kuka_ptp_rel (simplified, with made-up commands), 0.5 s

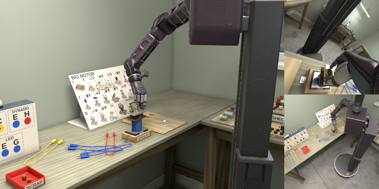R joints 63 55 -117 68 -46 59 44, 346 -309 152, 1 0 -100, -55 84 0, 15, tips 13 20 105, 12 59 105, 6 37 62, -8 34 54, -18 34 49. Torso joints 925. Base. Camera 84 1118 599, 17 -95 -26, -98 -18 0

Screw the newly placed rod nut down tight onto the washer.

PTP_REL {A1 7.50, A2 -11.95, A3 -11.78, A4 6.66, A5 -28.02, A6 9.89, A7 -24.88}
GRIP(15.1)
SET_ring({ring_x 0.0, ring_y -0.1, ring_z 1.8})
SET_little({little_x -0.4, little_y -1.1, little_z 0.8})
SET_torso({t1 1.2})
